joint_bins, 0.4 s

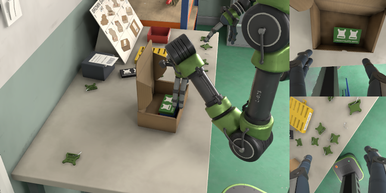R joints 34 2 127 60 -109 112, 455 -321 132, 27 14 -95, -44 -86 -25, 126, tips 0 -75 145, 12 74 147, -12 74 147. L joints -4 -7 141 41 -107 136, 376 120 133, 3 -6 -100, 34 -94 7, 126, tips 0 72 145, 12 -71 147, -12 -71 146. Torso joints 598. Base. Camera -135 1006 868, 49 -63 -60, -80 -60 -1

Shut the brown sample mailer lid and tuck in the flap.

128 129 129 129 127 130 255 128 128 128 128 128 128 128 128 128 128 129 129 128 127 129 255 128 128 128 128 128 128 128 128 128 136 128 128 128
